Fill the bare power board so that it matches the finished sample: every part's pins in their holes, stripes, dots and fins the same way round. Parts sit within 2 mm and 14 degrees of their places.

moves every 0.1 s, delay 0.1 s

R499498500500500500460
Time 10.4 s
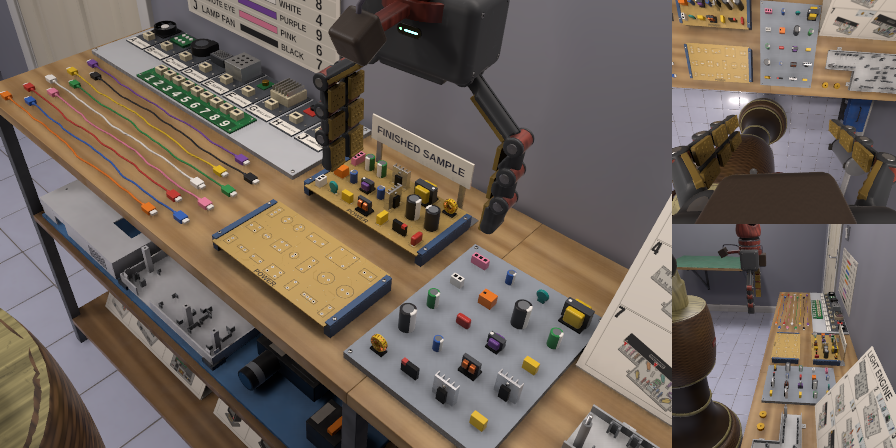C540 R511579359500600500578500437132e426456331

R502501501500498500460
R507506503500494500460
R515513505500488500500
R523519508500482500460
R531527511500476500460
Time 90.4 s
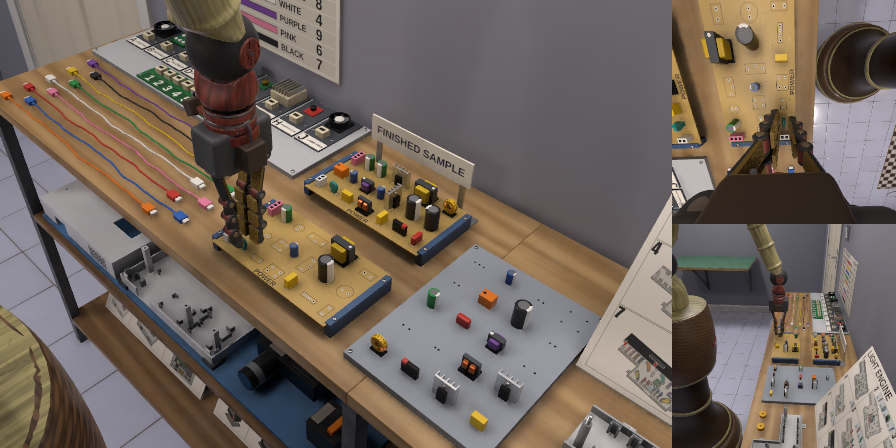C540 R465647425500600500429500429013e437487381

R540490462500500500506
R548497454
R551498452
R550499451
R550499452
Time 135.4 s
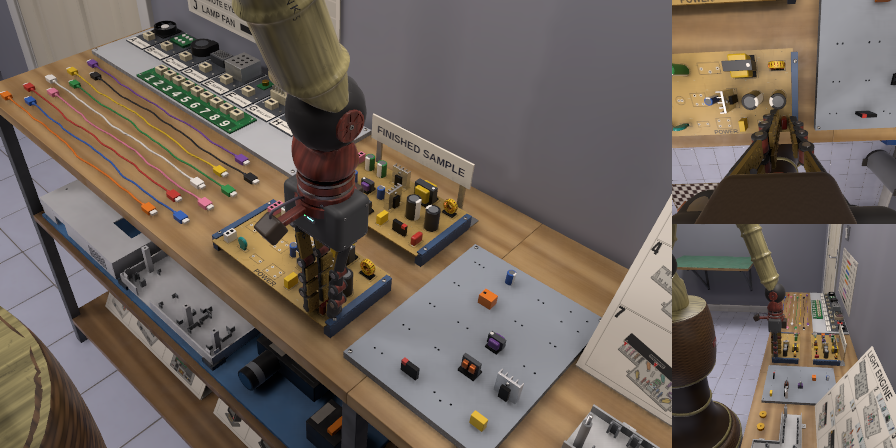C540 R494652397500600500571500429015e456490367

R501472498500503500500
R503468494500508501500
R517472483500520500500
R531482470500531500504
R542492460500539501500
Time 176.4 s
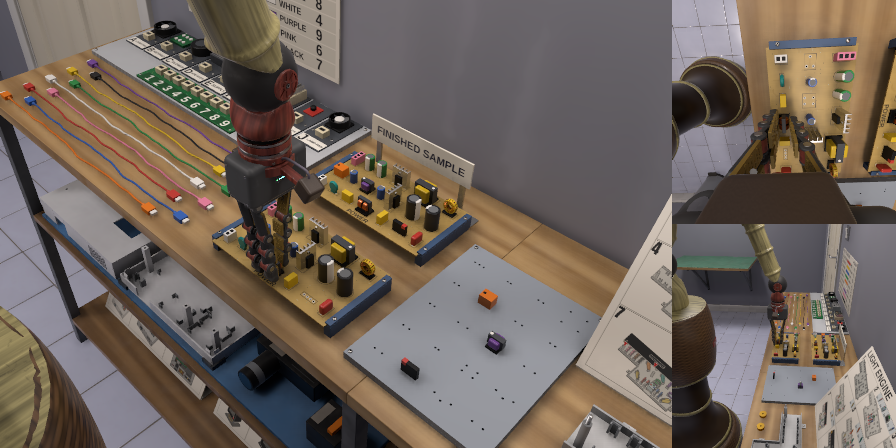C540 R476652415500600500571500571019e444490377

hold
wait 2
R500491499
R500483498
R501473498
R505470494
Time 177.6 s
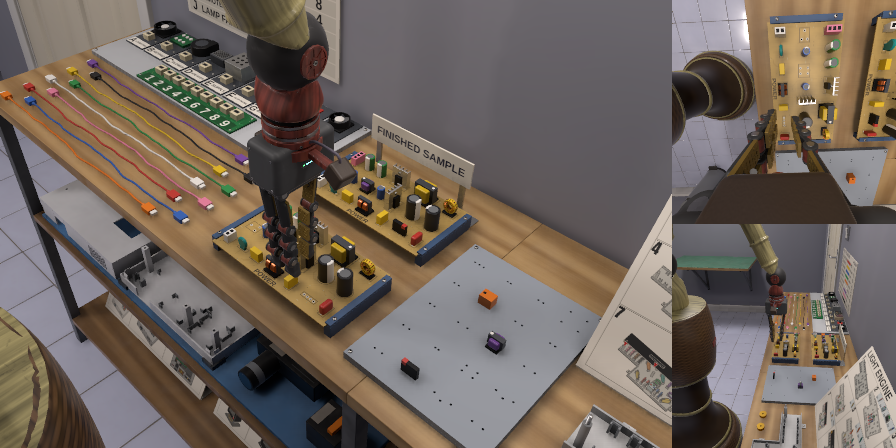C540 R486640404500600501571499571023e446482365

R546499456
R543500458
R540503461
R535507466
R529511472
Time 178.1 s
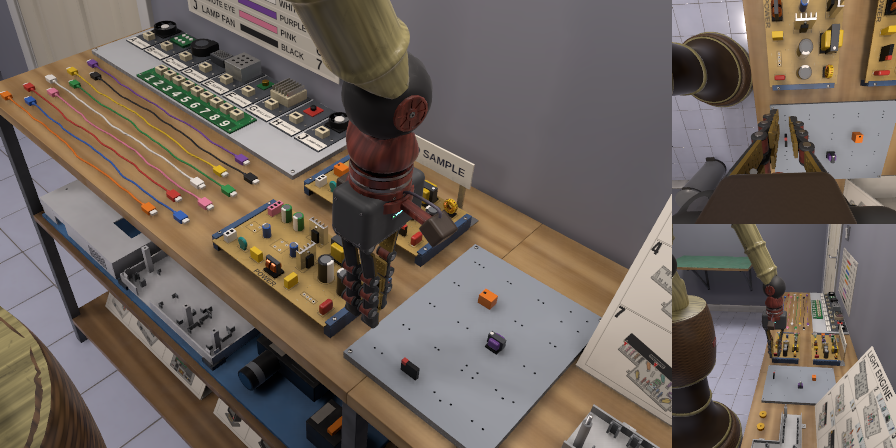C540 R509641383499600501571500571016e458484354

R520515480
R513517486
R506515493
R503510497
R499505499
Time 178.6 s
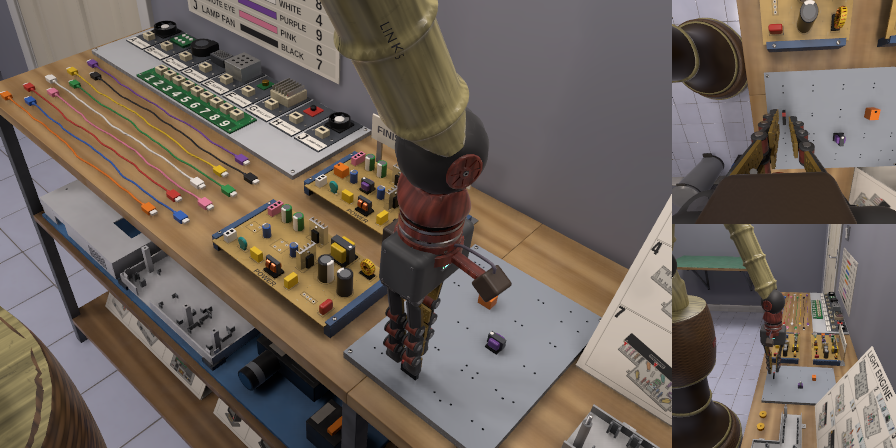C540 R519648373499600500571500571016e467491351

hold
hold
hold
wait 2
R498498501
hold
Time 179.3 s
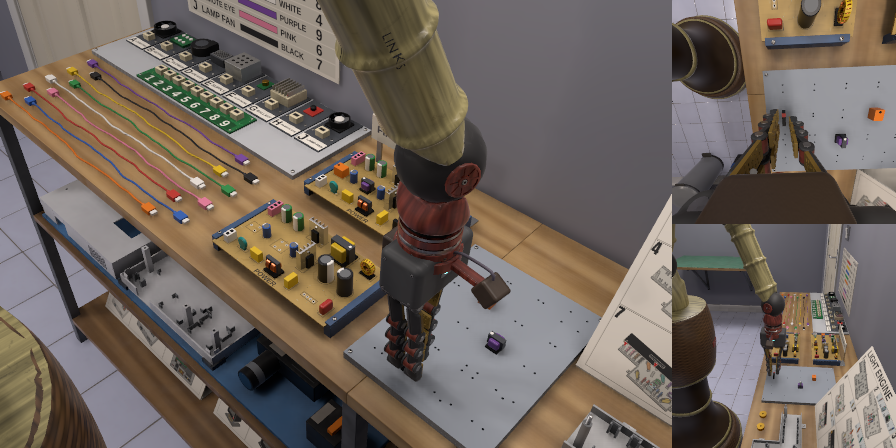C540 R519650373500600500571500571016e468492351

hold
hold
R499504499
R499508499
R498511500
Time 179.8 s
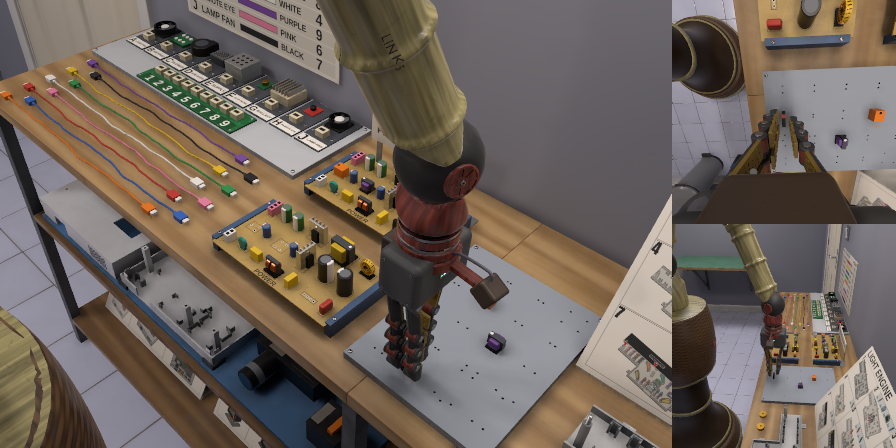C540 R519651373500600500571500571016e468492351

R499508501500500500484
R498505500
R499502500
hold
hold
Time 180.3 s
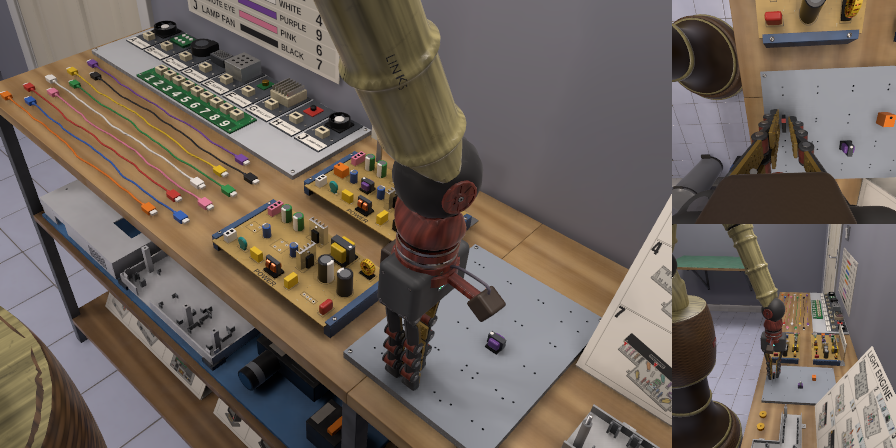C540 R519655374500600500571501571013e470495352

hold
hold
hold
R499497499
R499491499
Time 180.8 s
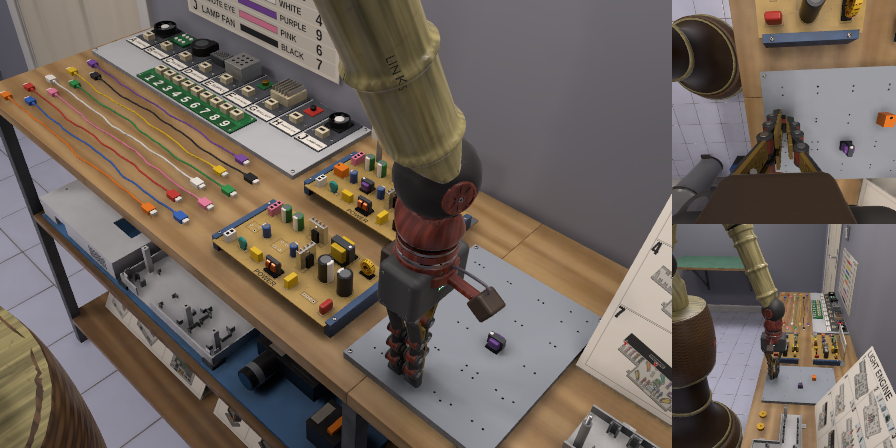C540 R519655374500600500571500571005e470495352

R498484500500504500500
R496478503500522500500
R493478506500541500500
R489480509500548500500
R486484512500547500500
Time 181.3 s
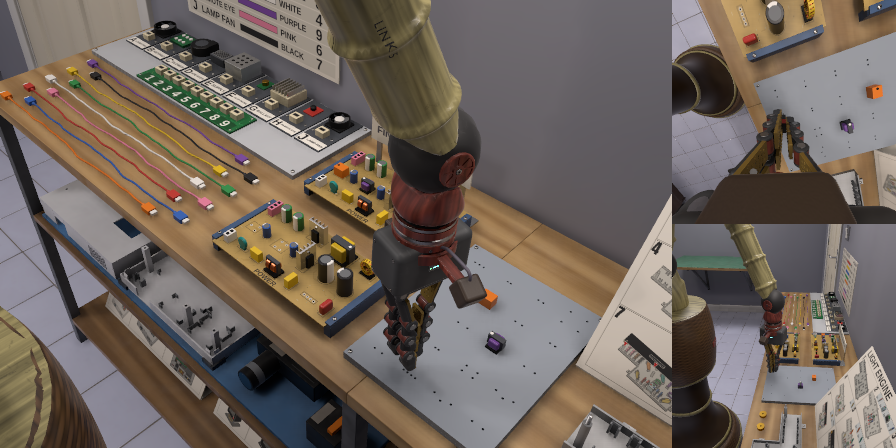C540 R517647375500600500592500540005e466490351

R484488514500545500500
R482491514500544500500
R482493515500544500500
R482494515500544500500
R481496515500544501500
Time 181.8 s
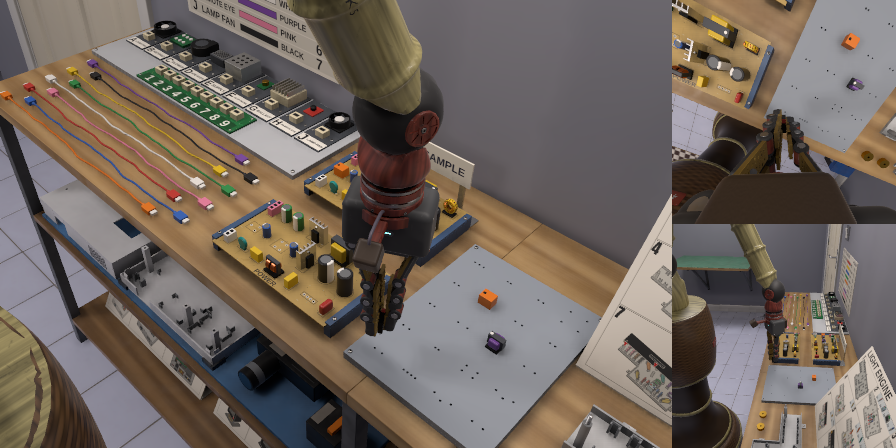C540 R510642382501600500593499463005e459486354

R482497515501544501500
R482497515501544500500
R482498515500544500500
R482498516500544500500
R482499516500544500500
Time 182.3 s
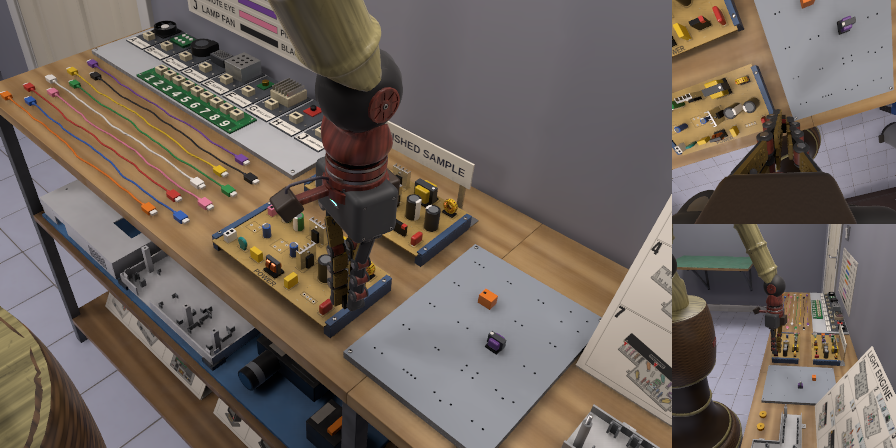C540 R501642390500600499541499409005e454484358

R482499516501544500500
R482498515501544500500
R482498515501544500500
R482500515500544500500
R485506512500542500500
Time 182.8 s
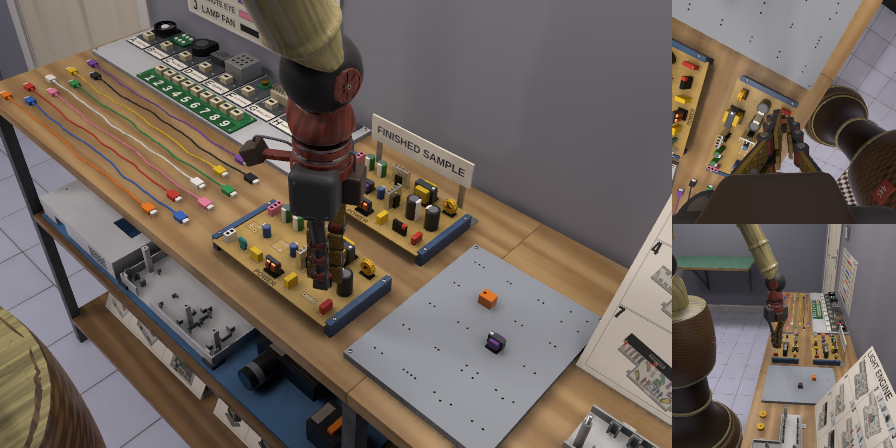C540 R492642399501600500466500406005e450483363

R488511510500538500500
R493513505501524501500
R497511501501510500500
R500506498
hold
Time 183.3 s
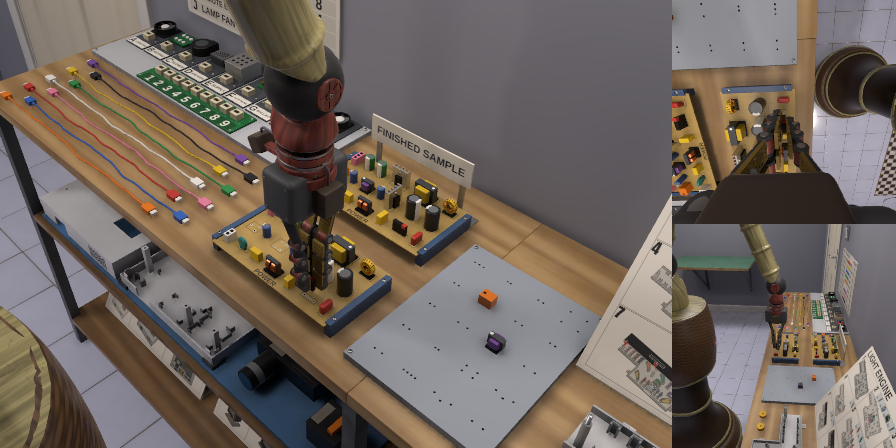C540 R488648403500600500429500430005e450487368

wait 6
R500499499
hold
hold
R500498499
hold
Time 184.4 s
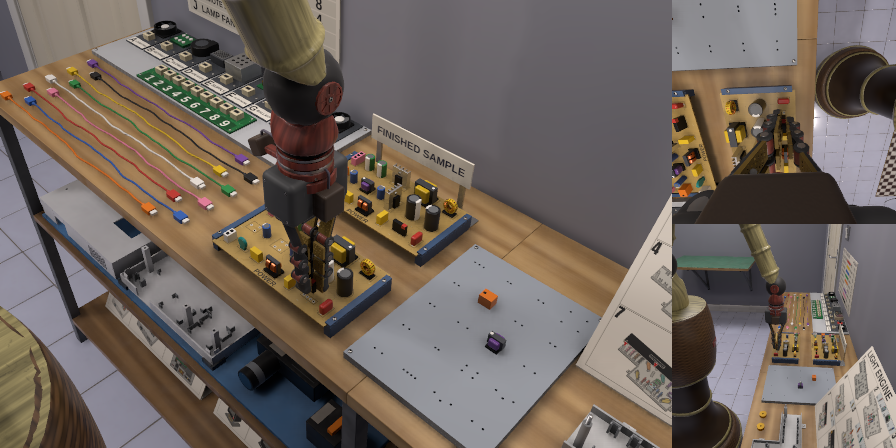C540 R488648402500600500429500429005e450487368

R500499499
R500502499
R500504499
R500505499
R499504499
R499504499
